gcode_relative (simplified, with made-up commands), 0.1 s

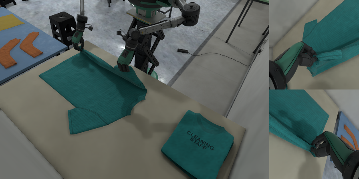R 520 -185 66, -18 -2 -98, 98 6 -18, 2, tips 17 42 122, 22 59 125, 3 59 124, -12 54 122, -28 56 109. L 530 289 166, -20 -2 -98, -98 -6 20, 0, tips 16 -47 122, 21 -59 126, 3 -53 124, -12 -50 122, -27 -52 110. Base. Camera 1087 829 852, -51 -41 -75, -66 75 5

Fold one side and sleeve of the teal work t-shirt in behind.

T1 G91 G1 X1.9 Y-0.3 Z-0.8 A-0.1 B0.4 C0.0 S0.0
T2 G91 G1 X5.1 Y0.3 Z-4.3 A0.0 B0.3 C0.0 S0.0
